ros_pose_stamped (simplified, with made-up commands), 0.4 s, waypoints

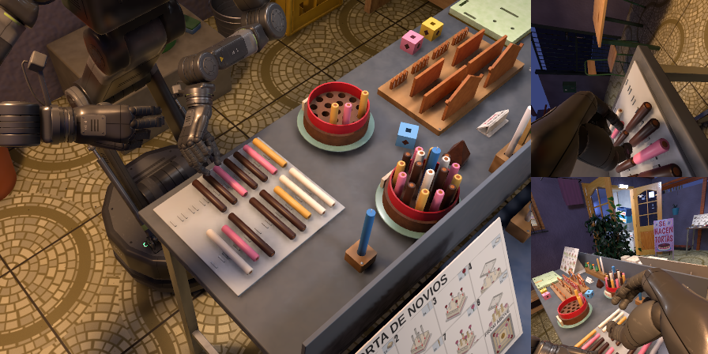R 411 -248 1157, -15 78 -61, 88 39 28, 24, tips 15 27 124, 23 66 126, 7 66 125, -10 40 66, -21 39 60. L 386 -105 869, 66 8 -75, -16 99 -4, 11, tips 15 -29 124, 15 -66 125, 6 -43 74, -10 -41 66, -22 -39 59. Base. Camera 1104 -602 1932, -45 42 -79, 68 73 0
right_pose: {position: {x: 0.4106, y: -0.2483, z: 1.1568}, orientation: {x: -0.437, y: -0.783, z: -0.339, w: 0.285}}
right_gripper: {position: 0.0238}
right_thumb: {thumb_x: 0.0149, thumb_y: 0.0269, thumb_z: 0.1239}
right_index: {index_x: 0.0232, index_y: 0.0656, index_z: 0.1255}
right_middle: {middle_x: 0.0066, middle_y: 0.0659, middle_z: 0.1253}
right_ring: {ring_x: -0.0096, ring_y: 0.0400, ring_z: 0.0660}
right_little: {little_x: -0.0214, little_y: 0.0389, little_z: 0.0596}
left_pose: {position: {x: 0.3862, y: -0.1054, z: 0.8690}, orientation: {x: -0.083, y: 0.931, z: 0.011, w: 0.356}}
left_gripper: {position: 0.0109}
left_thumb: {thumb_x: 0.0151, thumb_y: -0.0286, thumb_z: 0.1242}
left_index: {index_x: 0.0149, index_y: -0.0656, index_z: 0.1255}
left_middle: {middle_x: 0.0063, middle_y: -0.0433, middle_z: 0.0740}
left_ring: {ring_x: -0.0102, ring_y: -0.0406, ring_z: 0.0663}
left_little: {little_x: -0.0217, little_y: -0.0394, little_z: 0.0594}
base: {forward: 0.0000, left: 0.0000, turn_left: 0.000}

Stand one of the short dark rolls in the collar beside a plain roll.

right_pose: {position: {x: 0.4114, y: -0.2479, z: 1.1568}, orientation: {x: -0.437, y: -0.783, z: -0.339, w: 0.284}}
right_gripper: {position: 0.0244}
right_thumb: {thumb_x: 0.0149, thumb_y: 0.0270, thumb_z: 0.1239}
right_middle: {middle_x: 0.0066, middle_y: 0.0652, middle_z: 0.1252}
right_little: {little_x: -0.0212, little_y: 0.0388, little_z: 0.0596}
left_pose: {position: {x: 0.3691, y: -0.1441, z: 0.8430}, orientation: {x: -0.017, y: 0.904, z: 0.032, w: 0.426}}
left_gripper: {position: 0.0106}
left_thumb: {thumb_x: 0.0152, thumb_y: -0.0291, thumb_z: 0.1244}
left_index: {index_x: 0.0147, index_y: -0.0653, index_z: 0.1255}
left_middle: {middle_x: 0.0067, middle_y: -0.0436, middle_z: 0.0736}
left_little: {little_x: -0.0208, little_y: -0.0396, little_z: 0.0588}
base: {forward: 0.0002, left: -0.0003, turn_left: 0.000}
